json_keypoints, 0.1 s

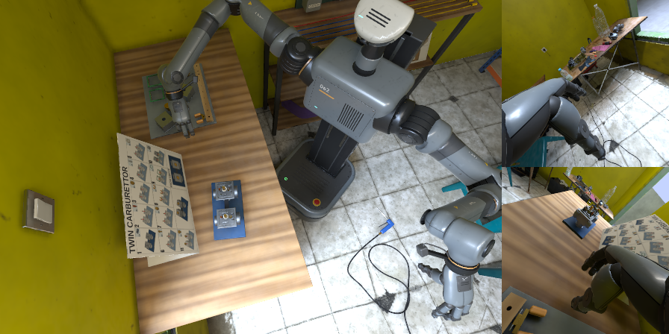R 449 -457 92, 1 0 -100, 61 79 1, 57, tips 17 10 124, 27 83 125, 6 84 124, -13 40 67. L 423 509 239, 1 0 -100, -64 -77 0, 96, tips 17 13 122, 29 -106 123, 6 -107 125, -18 -107 121. Base. Camera 710 148 1064, -27 -28 -92, -65 75 -3
{"right": {"points": [447.2, -457.1, 211.7, 425.4, -487.7, 91.4, 472.2, -426.5, 92.0], "thumb": [17.1, 9.9, 123.6], "index": [26.9, 83.2, 124.6], "middle": [5.6, 83.8, 124.4], "ring": [-13.1, 40.2, 66.8]}, "left": {"points": [422.8, 509.1, 358.7, 386.4, 464.0, 238.7, 460.5, 553.2, 238.7], "thumb": [16.9, 12.6, 122.0], "index": [29.1, -106.0, 123.5], "middle": [5.6, -106.9, 124.6], "ring": [-18.0, -107.0, 121.0]}, "base": [0.0, 0.0, 0.000]}

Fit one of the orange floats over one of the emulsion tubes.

{"right": {"points": [402.5, -481.4, 197.2, 381.8, -514.2, 77.3, 424.0, -449.5, 77.2], "thumb": [17.2, 9.7, 123.6], "index": [27.0, 82.6, 124.6], "middle": [5.6, 83.9, 124.5], "ring": [-13.1, 40.1, 66.4]}, "left": {"points": [422.6, 509.4, 358.7, 386.3, 464.3, 238.7, 460.3, 553.6, 238.8]}, "base": [-0.1, 0.0, 0.000]}
